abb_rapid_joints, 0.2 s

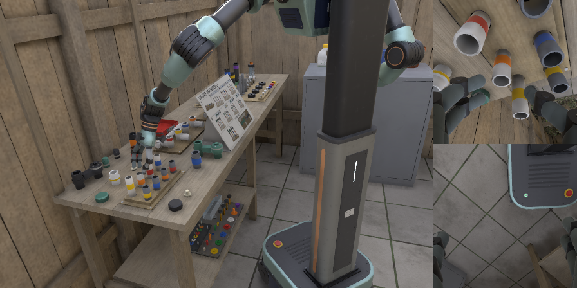R joints -40 0 92 0 -52 -90, 118 -235 750, 0 0 -100, 0 100 0, 126, tips 0 -75 146, 12 74 147, -12 74 147. L joints -35 60 72 40 -50 14, 184 715 885, -10 40 -91, -97 -23 0, 44, tips 0 31 146, 12 -30 147, -12 -30 147. Torso joints 918. Base. Camera -882 833 1451, 83 -34 -43, -41 -91 -8
T_ROB_R: MoveAbsJ [-39.8,-0.1,91.8,0.0,-51.9,-90.2], vmax, fine, tool0;
T_ROB_R: g_MoveTo 126.1;
T_ROB_R: Set_thumb [0.0,-74.9,145.6];
T_ROB_R: Set_index [11.5,73.6,146.7];
T_ROB_R: Set_middle [-11.5,73.6,146.7];
T_ROB_L: MoveAbsJ [-34.6,59.6,72.4,40.3,-49.8,14.4], vmax, fine, tool0;
T_ROB_L: g_MoveTo 44.2;
T_ROB_L: Set_thumb [0.0,31.1,145.7];
T_ROB_L: Set_index [11.5,-30.2,146.6];
T_ROB_L: Set_middle [-11.5,-30.2,146.6];
Set_torso [918.1];
Set_base [0.0,0.0,0.0];

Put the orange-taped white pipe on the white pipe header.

T_ROB_L: MoveAbsJ [-27.6,53.1,65.2,35.7,-49.0,8.8], vmax, fine, tool0;
T_ROB_L: g_MoveTo 33.4;
T_ROB_L: Set_thumb [0.0,25.2,145.7];
T_ROB_L: Set_index [11.5,-25.3,146.6];
T_ROB_L: Set_middle [-11.5,-25.3,146.6];
Set_base [-0.1,0.1,0.0];
